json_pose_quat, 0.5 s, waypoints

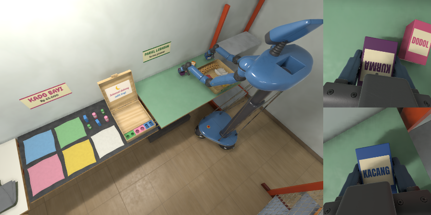R 775 -207 918, 40 -12 -91, -28 -96 0, 59. L 725 291 910, 49 -8 -87, -16 -99 0, 58. Base. Camera -338 1358 2323, 43 -33 -84, -54 -84 5
{"right": {"position": [0.775, -0.207, 0.918], "rotation": [0.030, 0.967, -0.139, 0.213], "gripper": 0.059}, "left": {"position": [0.725, 0.291, 0.910], "rotation": [0.021, 0.963, -0.079, 0.258], "gripper": 0.058}, "base": [0.000, 0.000, 0.000]}

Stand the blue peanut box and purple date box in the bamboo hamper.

{"right": {"position": [0.736, -0.209, 0.979], "rotation": [0.028, 0.968, -0.121, 0.216], "gripper": 0.056}, "left": {"position": [0.664, 0.277, 0.957], "rotation": [0.018, 0.963, -0.071, 0.258], "gripper": 0.056}}
